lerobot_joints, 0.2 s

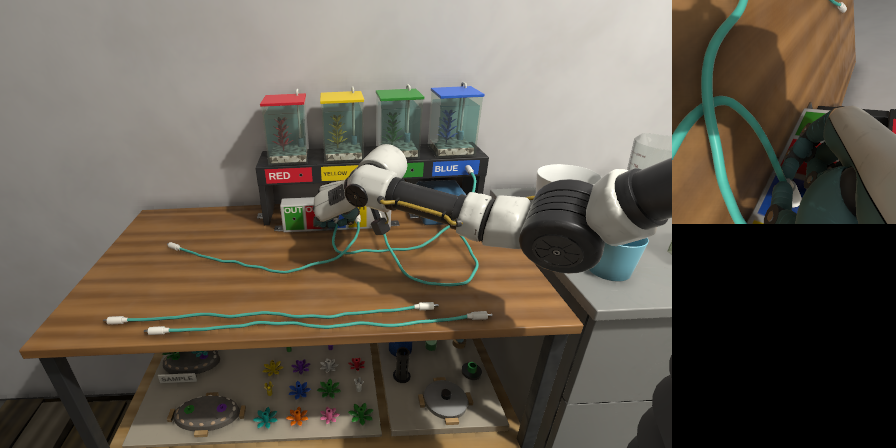R joints 37 24 58 10 -48 -46, 622 -521 27, 16 -61 -77, 93 36 -10, 0, tips 19 37 104, 19 54 107, 6 45 63, -10 42 56, -22 42 51. Torso joints 337. Base. Camera 334 230 466, 31 -82 -48, -94 -34 -4
{"j1.pos": 37.1, "j2.pos": 23.7, "j3.pos": 57.6, "j4.pos": 10.2, "j5.pos": -47.8, "j6.pos": -45.9, "grip.pos": 0, "thumb_x.pos": 18.8, "thumb_y.pos": 36.6, "thumb_z.pos": 104.5, "index_x.pos": 19.3, "index_y.pos": 53.7, "index_z.pos": 107.0, "middle_x.pos": 6.3, "middle_y.pos": 44.6, "middle_z.pos": 63.0, "ring_x.pos": -10.2, "ring_y.pos": 42.2, "ring_z.pos": 56.3, "little_x.pos": -21.9, "little_y.pos": 42.1, "little_z.pos": 51.3, "t1.pos": 336.9, "forward.pos": 0.0, "left.pos": 0.0, "turn_left.pos": 0.0}

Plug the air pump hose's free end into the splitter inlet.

{"j1.pos": 36.3, "j2.pos": 23.4, "j3.pos": 58.9, "j4.pos": 9.1, "j5.pos": -48.1, "j6.pos": -45.0, "grip.pos": 1, "thumb_x.pos": 17.8, "thumb_y.pos": 33.1, "thumb_z.pos": 105.9, "index_x.pos": 18.3, "index_y.pos": 59.7, "index_z.pos": 107.5, "middle_x.pos": 6.3, "middle_y.pos": 43.6, "middle_z.pos": 70.1, "ring_x.pos": -10.2, "ring_y.pos": 40.6, "ring_z.pos": 62.4, "little_x.pos": -20.8, "little_y.pos": 40.5, "little_z.pos": 54.9, "t1.pos": 337.0, "forward.pos": 0.1, "left.pos": -0.2, "turn_left.pos": 0.0}
